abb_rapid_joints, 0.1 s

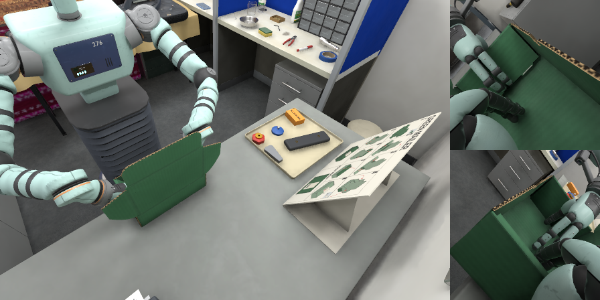R joints 53 37 -30 84 106 -93 -26, 546 -129 844, 9 -2 -100, 3 100 -2, 38, tips 13 21 104, 18 70 105, 3 71 105. L joints 65 29 -48 73 106 -78 -22, 549 16 833, 1 -2 -100, -6 100 -2, 81, tips 13 7 103, 18 -89 104, 3 -89 105. Torso joints 213. Base. Camera 969 -150 1484, -49 44 -75, 65 76 3
T_ROB_R: MoveAbsJ [52.8,37.4,-30.5,84.0,106.3,-93.1,-25.9], vmax, fine, tool0;
T_ROB_R: g_MoveTo 37.5;
T_ROB_R: Set_thumb [13.1,20.8,103.6];
T_ROB_R: Set_index [17.9,70.5,105.0];
T_ROB_R: Set_middle [3.3,71.4,104.9];
T_ROB_L: MoveAbsJ [65.1,29.1,-47.6,73.3,106.3,-78.2,-22.5], vmax, fine, tool0;
T_ROB_L: g_MoveTo 80.6;
T_ROB_L: Set_thumb [12.9,7.4,103.0];
T_ROB_L: Set_index [17.5,-89.0,104.3];
T_ROB_L: Set_middle [3.4,-89.3,105.1];
Set_torso [212.7];
Set_base [0.0,0.0,0.0];

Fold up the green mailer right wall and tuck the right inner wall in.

T_ROB_R: MoveAbsJ [54.4,37.3,-32.8,83.8,104.4,-94.4,-23.0], vmax, fine, tool0;
T_ROB_R: g_MoveTo 31.5;
T_ROB_R: Set_thumb [13.2,23.2,103.6];
T_ROB_R: Set_index [17.9,66.5,105.0];
T_ROB_R: Set_middle [3.3,68.4,104.9];
T_ROB_L: MoveAbsJ [65.0,28.8,-48.2,72.4,106.1,-78.7,-22.7], vmax, fine, tool0;
T_ROB_L: g_MoveTo 68.7;
T_ROB_L: Set_thumb [14.9,6.4,103.0];
T_ROB_L: Set_index [17.5,-89.1,104.3];
T_ROB_L: Set_middle [5.3,-80.3,108.0];
Set_base [-0.2,0.0,0.0];
